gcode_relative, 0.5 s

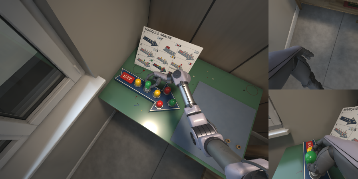R 523 -205 946, -15 68 -72, 98 22 0, 33, tips 14 24 124, 23 72 125, 5 70 125, -12 43 55, -28 40 50. L -168 256 660, -79 -9 -61, -61 -3 79, 96, tips 15 12 123, 26 -105 124, 5 -106 125, -16 -106 122, -40 -102 103. Base. Camera 214 -15 1733, 35 -10 -93, -27 -96 0

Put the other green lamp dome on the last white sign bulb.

T1 G91 G1 X1.4 Y0.6 Z-3.6 A0.3 B0.2 C-0.5 S17.7
T1 M100 (thumb) -2.1 -9.7 5.0
T1 M100 (index) 0.0 5.8 1.1
T1 M100 (middle) 0.0 4.8 2.0
